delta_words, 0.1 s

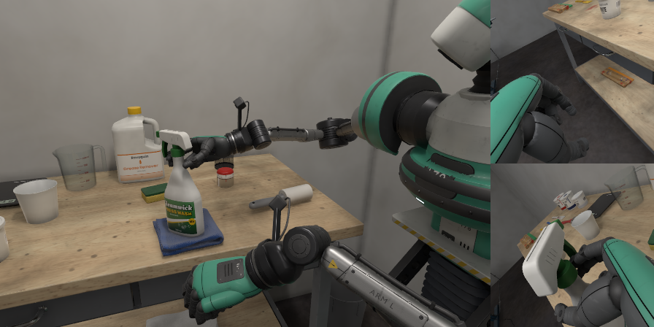R -163 261 754, -57 30 -76, -80 1 60, 40, tips 15 19 124, 24 75 125, 6 74 125, -10 40 66, -22 39 59. L -66 403 434, -25 92 29, 97 21 14, 20, tips 15 -22 124, 15 -71 126, 6 -44 74, -10 -40 66, -22 -39 60. Camera 469, 0 33 94, 100 1 0

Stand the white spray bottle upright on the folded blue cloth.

R right 3 away 2 close 1t500501500i500500500m500500500r500500500l500500500 L right 0t500500500i500500500m500500500r500499500l500499499
